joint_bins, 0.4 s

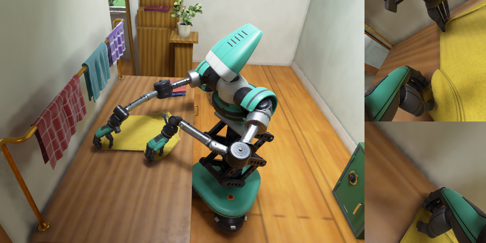R joints 95 13 -70 44 40 -71 54, 779 -159 816, 1 -1 -100, 92 -38 1, 34, tips 15 23 124, 21 72 125, 4 71 125, -12 72 121, -28 74 109. L joints 86 32 -73 105 42 -83 62, 583 34 816, 1 0 -100, -99 10 -1, 34, tips 15 -22 124, 21 -71 126, 4 -71 126, -12 -72 122, -28 -74 109. Torso joints 136. Base. Camera 994 914 1737, -44 -68 -59, -85 53 2

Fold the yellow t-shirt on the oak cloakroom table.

128 129 128 130 128 127 129 67 128 132 128 128 124 128 128 124 128 128 125 128 128 123 128 128 128 128 129 128 128 128 62 128 123 128 128 134 128 127 132 128 128 132 128 128 132 128 128 128 128 128
